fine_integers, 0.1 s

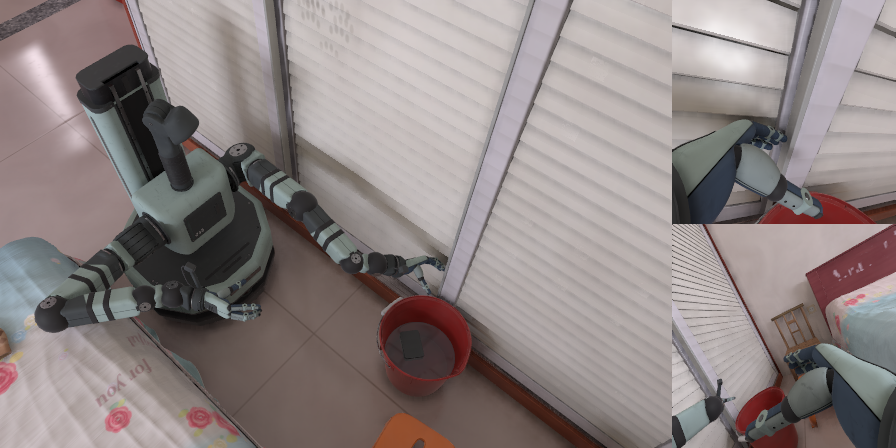R 470 -118 542, 35 92 -17, 93 -33 15, 81, tips 13 -10 103, 18 89 104, 3 90 105, -11 90 102. L 771 335 381, 87 12 -48, 14 -99 0, 81, tips 12 11 103, 18 -81 106, 3 -90 105, -10 -90 102. Camera 1092 -464 1828, -39 42 -82, 74 67 0
46979,-11803,54209,-15535,-12623,-14634,8060,1252,-1033,10330,1775,8897,10428,330,8961,10529,-1055,8988,10218,77094,33549,38122,-26415,-1933,-15575,8060,1237,1059,10312,1777,-8100,10643,296,-8954,10506,-1044,-8986,10197

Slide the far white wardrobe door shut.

47011,-11791,54175,-15538,-12635,-14631,8060,1251,-1032,10330,1776,8897,10428,329,8961,10529,-1056,8988,10219,77295,33419,37964,-26535,-1819,-15599,8028,1234,1069,10308,1780,-7696,10644,302,-8940,10510,-1037,-8974,10165
